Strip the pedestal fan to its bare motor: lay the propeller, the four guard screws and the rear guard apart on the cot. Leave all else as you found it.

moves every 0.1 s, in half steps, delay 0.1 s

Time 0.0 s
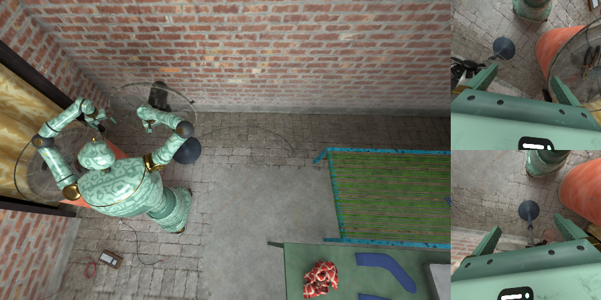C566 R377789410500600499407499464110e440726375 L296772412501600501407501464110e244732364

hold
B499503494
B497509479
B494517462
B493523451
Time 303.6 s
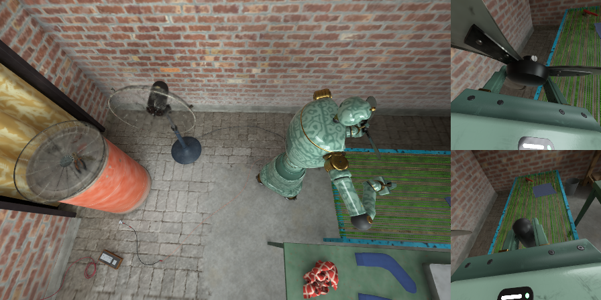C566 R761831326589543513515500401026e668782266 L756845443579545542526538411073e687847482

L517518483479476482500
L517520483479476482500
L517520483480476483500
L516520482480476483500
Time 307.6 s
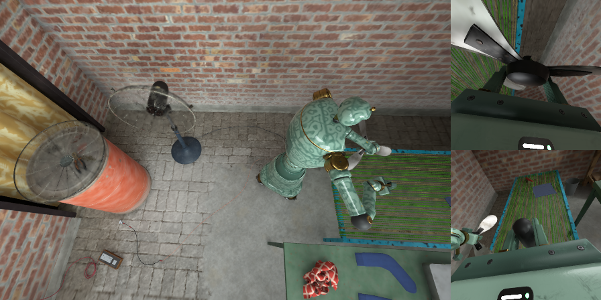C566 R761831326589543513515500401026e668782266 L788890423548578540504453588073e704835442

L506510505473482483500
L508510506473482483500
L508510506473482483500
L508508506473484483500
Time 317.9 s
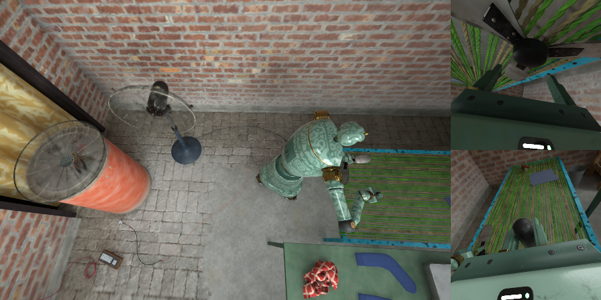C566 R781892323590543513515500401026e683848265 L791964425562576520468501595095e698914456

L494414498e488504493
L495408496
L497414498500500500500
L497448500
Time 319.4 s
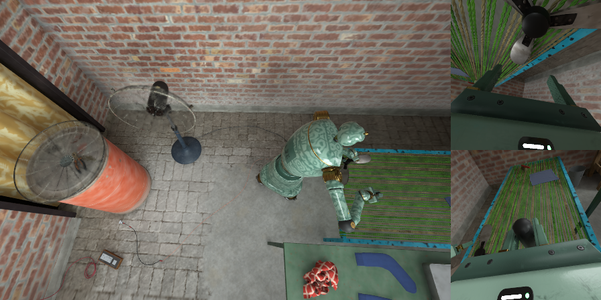C566 R781892323590543513515500401026e683848265 L790944424562576520468501595095e696915452

R498488499e497492500 L499488502e500490503
R497476500e494486501 L500478500e500478503
R497466500e492478501 L500466500e500466503
R497460500e490474503 L498460499e499458502
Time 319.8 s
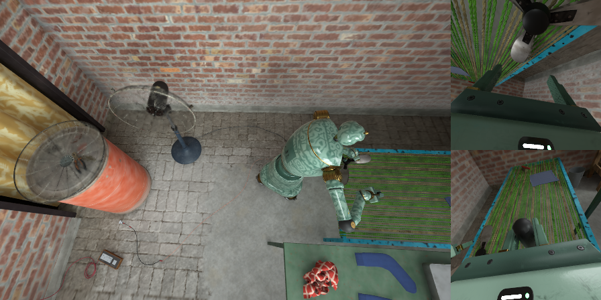C566 R780887323590542513515500401026e682845265 L790939424562575520468501595095e696910453

R497452500e490468503 L499454502501500498500e497454500
R497446500501500498500e490466503 L499446502e495454496
R500450500e492466504 L498452499e497454498
R500458500e495468504 L498458499e497454500
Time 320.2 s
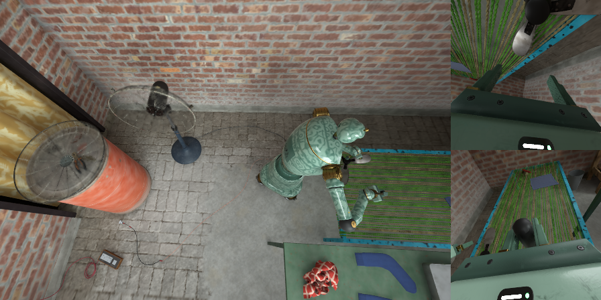C566 R780877323590542514515501401026e680840266 L790930424563575520468501595095e696903452

R500460500e495470504 L499460502e497454500
R497458500e492468504 L499458502e497452500
R497456500e492466504 L499458502e497452500
R497458500e495466504 L500458500e499452502
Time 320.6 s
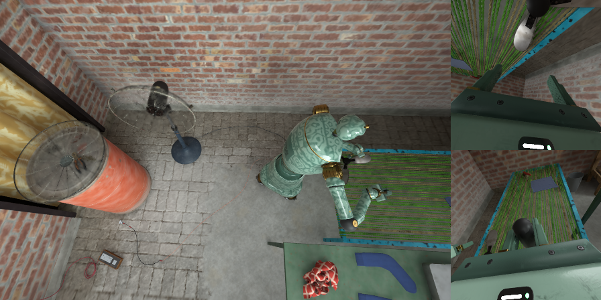C566 R780867323590542514515501401026e678831267 L790920425563575520468501595095e695890452

R499462502e495468504 L500462500e499452502
R500458500e495466504 L498460499e497452500
R498458499e495466504 L497460500e497452500
R498458499e495466504 L499458502e497452500
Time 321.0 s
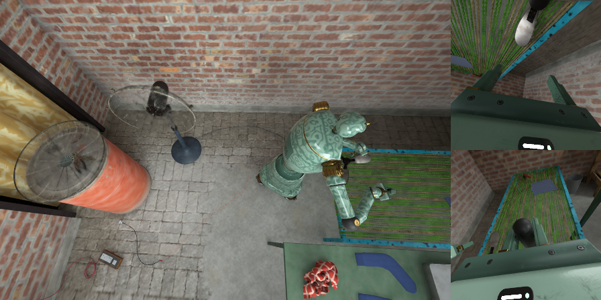C566 R780859323590542514515501401026e677824267 L790911424563575520468501595095e695879452

R500458500e496466505 L500460500e497452500
R499458502e496464505 L500458500e498452499
R499458502e496464505 L497458500e498452499
R499458502e496464505 L497456500e498452499
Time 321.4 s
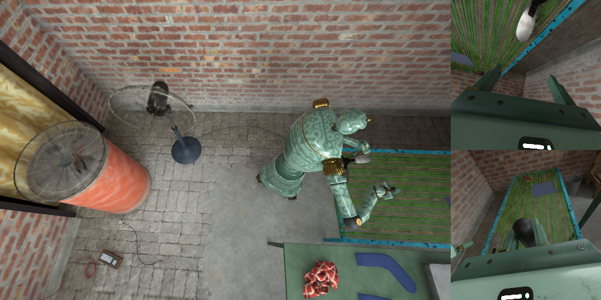C566 R780850323590542514515501401026e676816268 L790902424563575520468501595095e695869452

R498458499e496464505 L500458500e500452500
R498460499e495464504 L500462500e500452500
R500460500499500502500e496464505 L500460500e500452500
R499460502e496464505 L499460502e498452499
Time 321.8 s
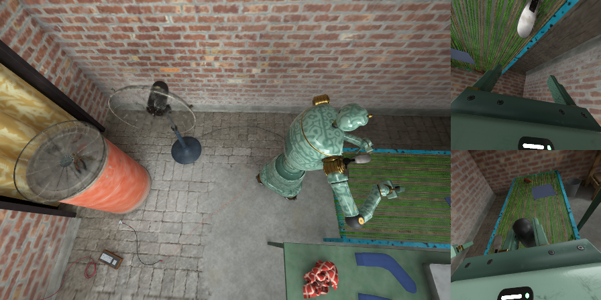C566 R780841323590542514515501401026e676808269 L790893424563575520468501595095e694858452

R500458500e496462505 L499458502e498452499
R500460500e496462505 L497460500e500452500
R500462500e496464505 L498462499499500502500e500452500
R497470500e496468505 L500470500e500452500
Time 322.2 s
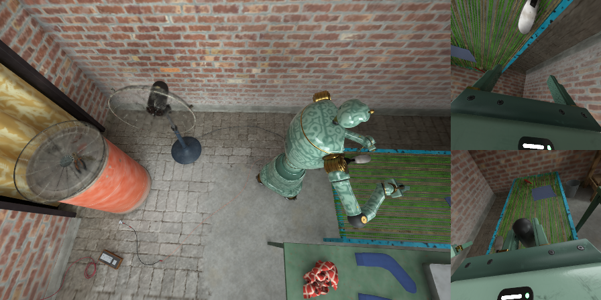C566 R781833323590542514515500401026e675800270 L790885424563575520468501595095e694848452

R497478500e496474505 L500480500e500462500
R500488500 L497490500e500480500
hold
hold
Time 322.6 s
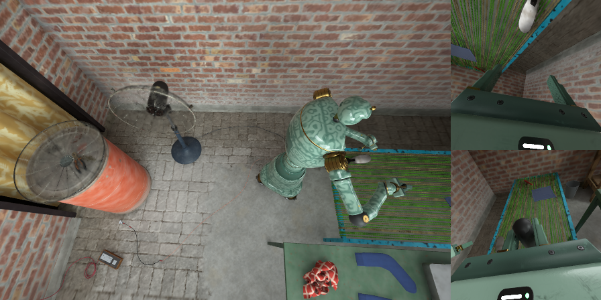C566 R781830323589542514515501401026e675797271 L790882424562576520468501595095e694842452

hold
hold
L500498500
R497498500504502505500 L497492500498502496460
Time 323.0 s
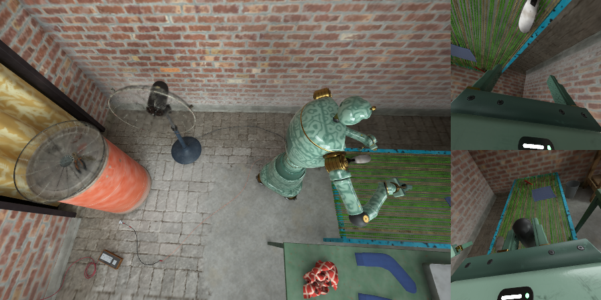C566 R781830323590542514515501401026e675797271 L790883424562576520468501595095e694843452

R497500500515506513500 L490480503491504489460
R496502502522510521500 L484472505486508482478
R495502504525512523500 L482470504485508479500
R496502505525512523500 L484468505485508479500
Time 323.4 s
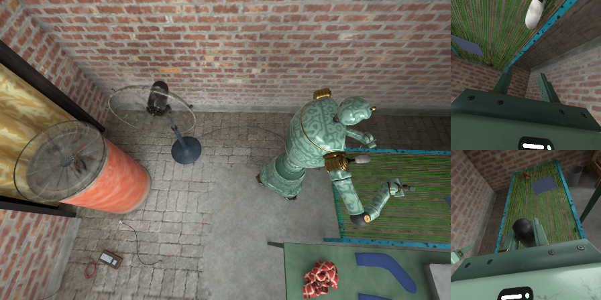C566 R780831323584552515507516402026e676795271 L787877425571569511474512596052e688847459

R498502503525512523500 L484468505484508481500
R495500506527512524500 L482468504484508481500
R495500511527512524500 L482468504485508479500
R496500512525512523500 L483468507485508479500
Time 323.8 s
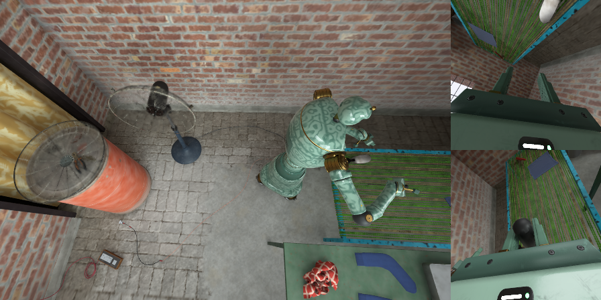C566 R779831324575563520494536407026e679794272 L783870426581558499482526595052e680850468

R495500516525512523500 L483468507485510479500
R494498518525512523500 L482466504485510479500e475502548
R494500522525512523500 L482466504487508481500e475500544
R493498527525512523500 L481466506485508479500
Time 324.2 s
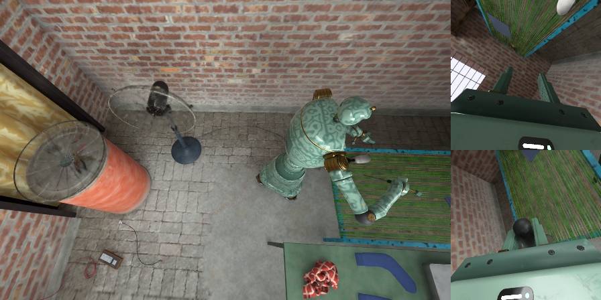C566 R778832329565571526479550416026e682794273 L779863427588545488494538592052e674851478

R492498531525510523500 L481468506484508481500
R492496534525510523500 L481466506484508481500
R492498539525512523500 L483466507485508479500
R491498543525512523500 L480466507485508479500
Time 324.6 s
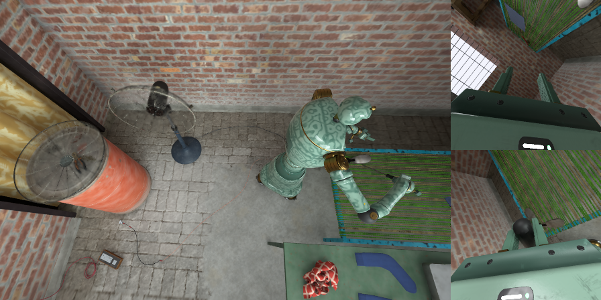C566 R777832336554576536462560430026e687794276 L775856428593530477506548587052e668851485

R492496549525512523500 L480466507485508479500
R491494553525510523500 L481466506485508479500
R492494556525510523500 L481464506485508479500
R491494560527512524500 L480464507485508479500
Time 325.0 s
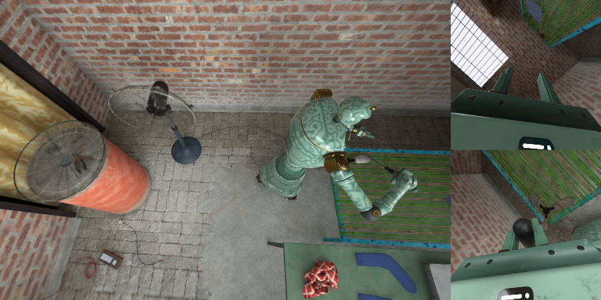C566 R775831347544577546446564445026e692795279 L771849430594512469519556581052e660851488

R489492563527512524500 L480464507485508479500
R488492568525512523500 L480466507485508479500
R488492571526510522500 L480464507485508479500
R490492575526510522500 L480464507485508479500
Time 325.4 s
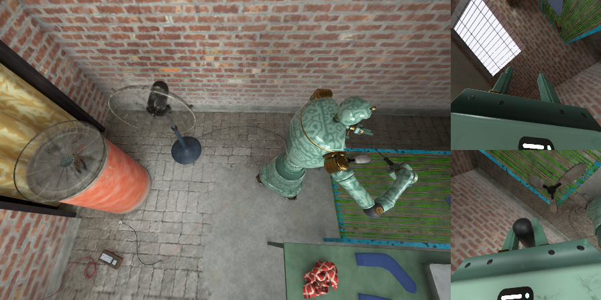C566 R773830362535574557430562463026e698797284 L766841431593495462533560573052e653851487

R489490576527512524500 L478464506483508480500
R487490579527512524500 L477464508483508480500
R488490581526510522500 L477462508485508479500
R488490581526510522500 L477464508485508479500
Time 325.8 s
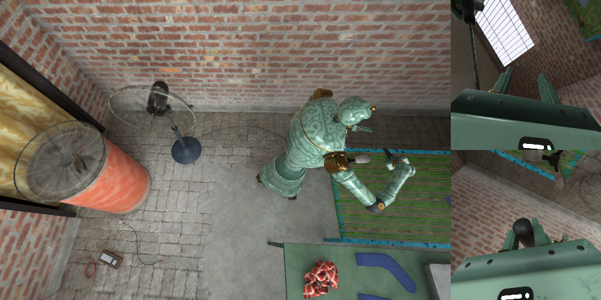C566 R770828379528567569418553481026e704800291 L761834433588477458546562563052e646852481

R490490582525512523500 L479464509485508479500
R489490583525512523500e524512535 L479464509485508479500e483504463
R487488582526512522500 L476464510485508479500e484504464
R490488579526512522500 L476466510485508479500e490502473
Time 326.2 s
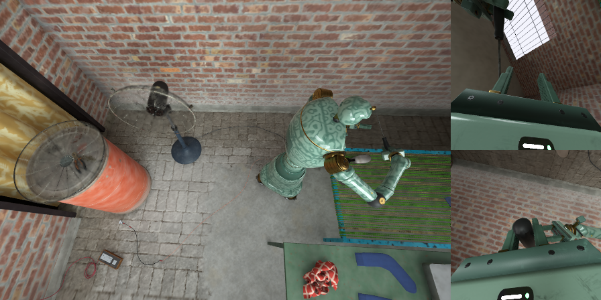C566 R768826397523558578408540498026e709804299 L756826435580460456559560553052e641853475

R491490577527510524500 L476464510484508478500e497502480
R490488575526510522500 L483472507487506483500
R491488570526512522500 L490486503493502493500
R490490565521510518500
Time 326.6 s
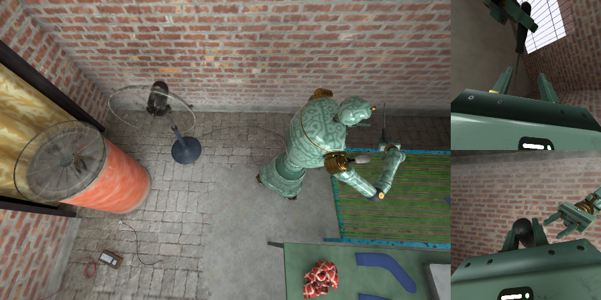C566 R767824413521545587403522512026e713809308 L753821436573448457568557546052e641853472

R492490559511504508500 L497498500
R494494550
R495494541500500500500
R495496531
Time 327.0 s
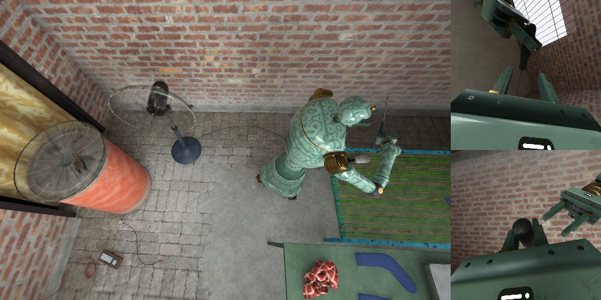C566 R765823423521542588403517515026e715810314 L752821436573447457568557546052e641853472

R496496522
R498498513
hold
R498498499
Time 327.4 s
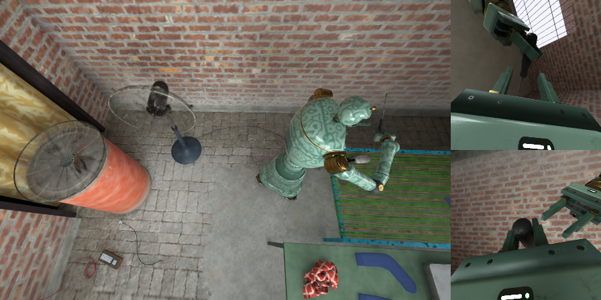C566 R765822428521542588403517515026e717810318 L752821436573447457568557546052e641853472

hold
hold
hold
L523484489
L545468476
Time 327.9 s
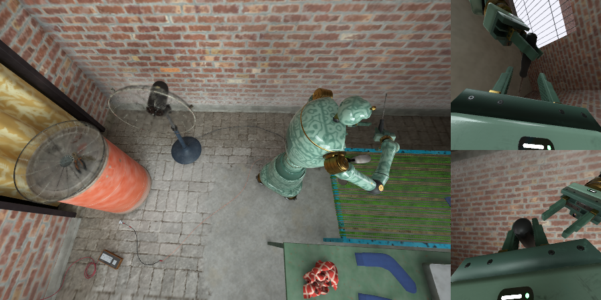C566 R765822428521542588403517515026e717810317 L753821436573448457568558546052e643854472

L553464472
L549466474
L542468479
L533474482
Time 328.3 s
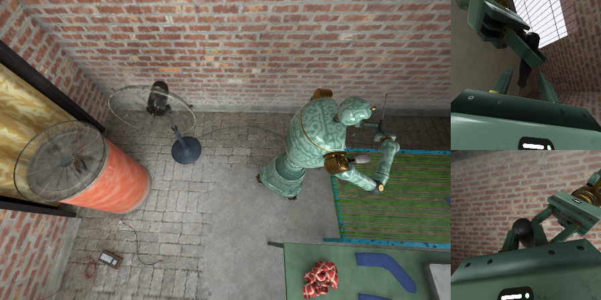C566 R765822427521542588403517515026e717810317 L763814431573447457568557546052e653855471

L518486489
hold
L498498499501502498500
hold
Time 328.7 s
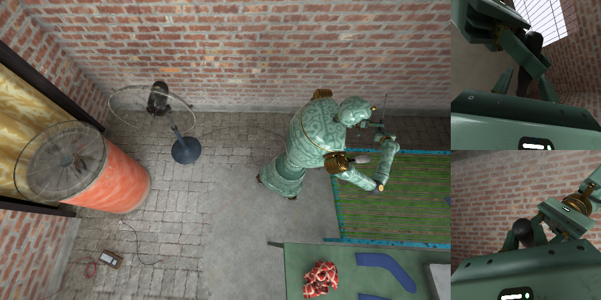C566 R765822428521542588403517515026e717810317 L768810428573447457568557546052e659855470

L499500502500500500500
L499500502500500500460
L498498499500500500460
L500498500500500500460
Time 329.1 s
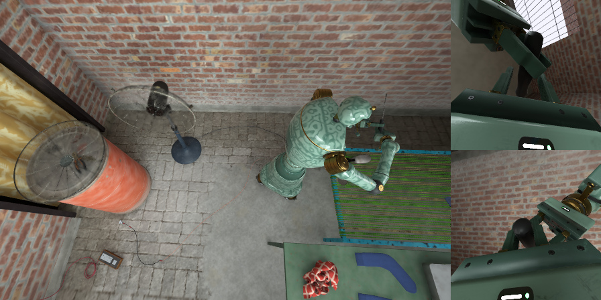C566 R765822427521542588403517515026e717810317 L767811428573447457569557545041e659855471

hold
hold
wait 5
R497498500501500498518
hold
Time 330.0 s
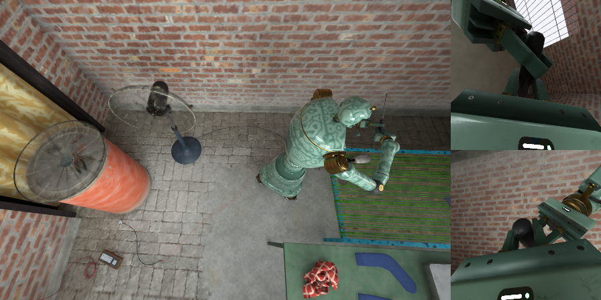C566 R765822428521542588403517515037e717810318 L767810428573447456569557545026e659854471

hold
L498498499
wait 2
R497494488
R492484467
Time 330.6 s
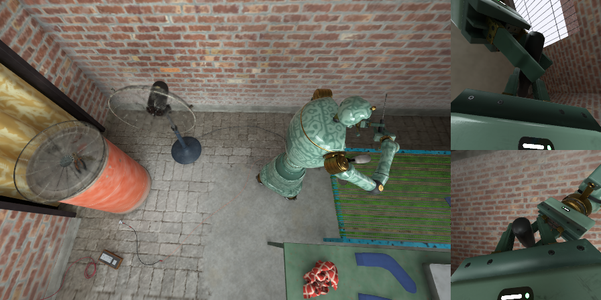C566 R765822428521542588403517515044e716810317 L768810428573447457568557545026e659854471

R488476452
R486474448
R486476451
R488476452
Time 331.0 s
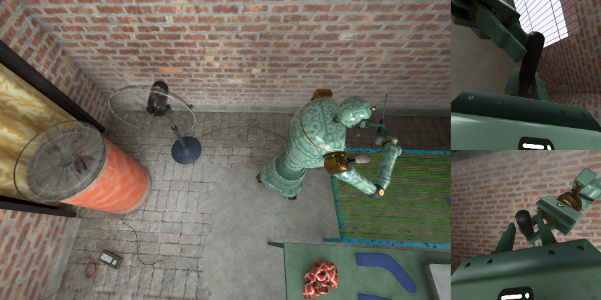C566 R763817417521542588403518515044e713807307 L768810428573447456569557545026e659854471

R490480463
R494488481
hold
hold
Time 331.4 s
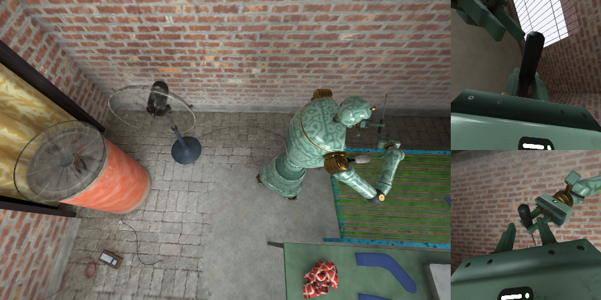C566 R761814411521542588403518515044e711806302 L767810428573447456569557545026e659854471

hold
hold
B499500501
B496500503
B491501506
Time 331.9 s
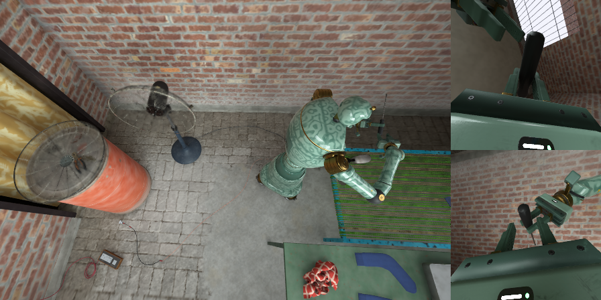C566 R761814411521542588403518515044e711806303 L767811428573447457568557545026e659854471

B486501509
B481502512
B476502516
B472502519
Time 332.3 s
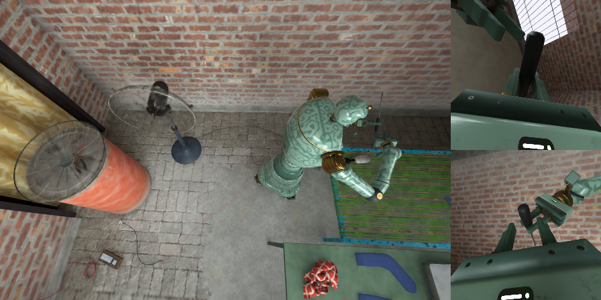C566 R754814416518542589402518512044e706806306 L760811433574447459567557548026e648854472

B468502522
B463503524
B459503527
B455503530
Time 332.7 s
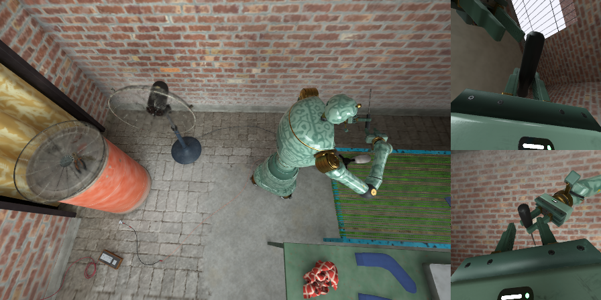C566 R741814423513542590402517506044e700806311 L746811441577447463564557551026e633854474

B451503533
R498500499 B447503535
B444503537
B441503539
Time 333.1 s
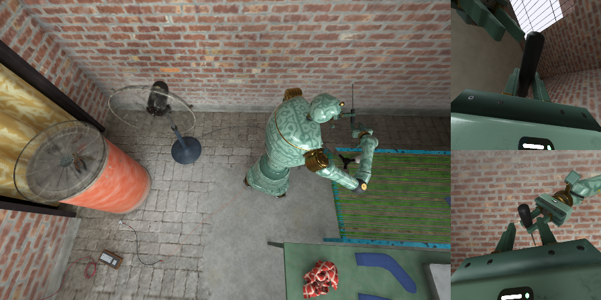C566 R717814435504542591402517496044e688806319 L720811453580447471559557557026e605854474

B438503542
B436503544
B434504545
B431504545
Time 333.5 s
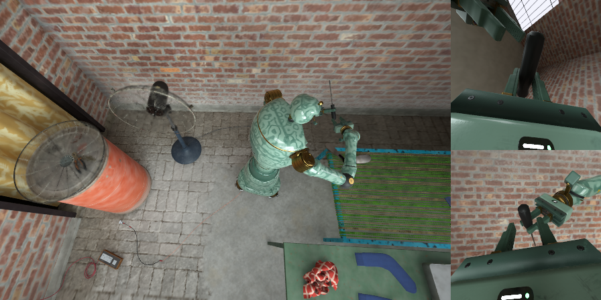C566 R681814447491542590403518482044e667806329 L682810465583447483550557565026e561854469

B428503547
R497496498500500500500 B428503548
B427503549
B426504550
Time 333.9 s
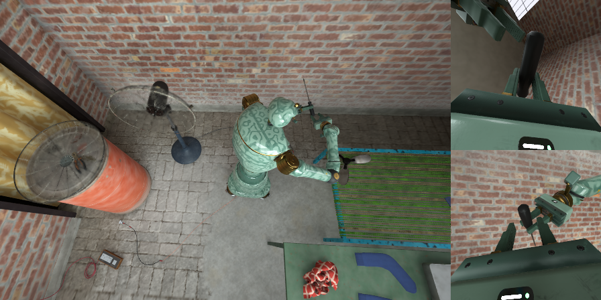C566 R643814454478542588407517469044e646806335 L641810472585447495540557572026e520854458

B426504550
L498498499 B425503550
B424503550
B425503550
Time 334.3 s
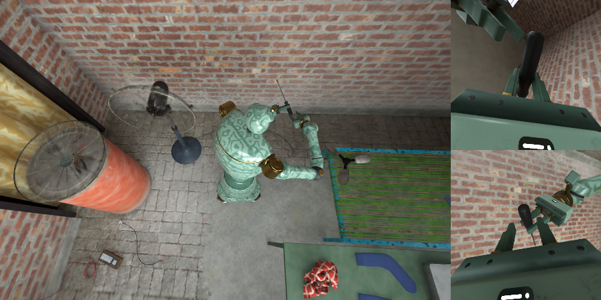C566 R608814456467542584412517456044e629806338 L604811474585447506530557576026e490854446

B426504550
B427504548
B428504548
B430503547
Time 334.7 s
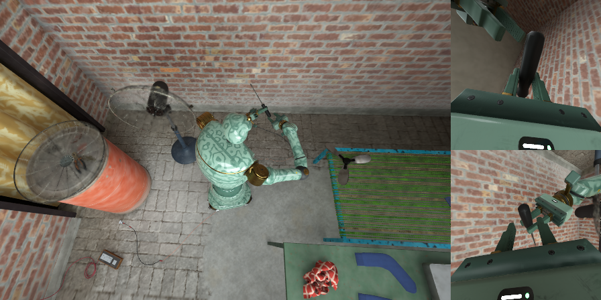C566 R568814452454542579419517444044e607806339 L561811469583447519519557580026e453854425

B432503546
B434503543
B436503542
B439503541
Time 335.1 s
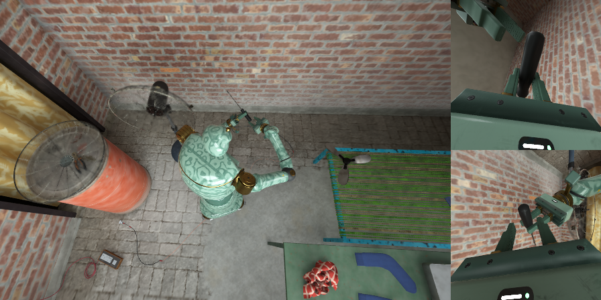C566 R528814442443542571429517432044e582806335 L519811457579447531506557582026e416854394

B443504539
B446504536
B450503533
R501500498 B453503531
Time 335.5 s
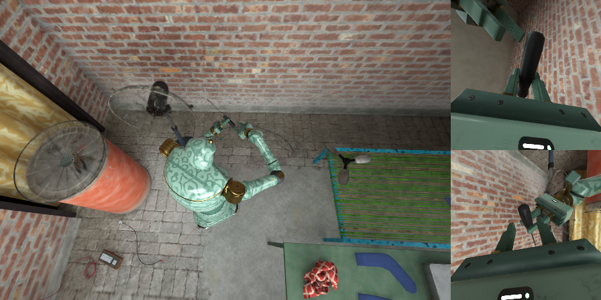C566 R500814430435542564437517424044e566806331 L488811445575447540497557582026e394854371

B457503529
B461502526
B465502523
B470502520
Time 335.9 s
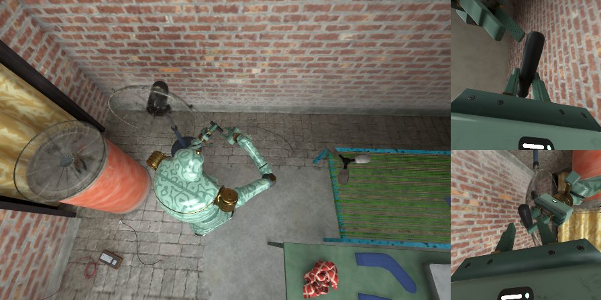C566 R480814419430542558444517419044e554806326 L467810433571447546490557581026e380854352

B474502517
B479502515
B483502512
B488501508
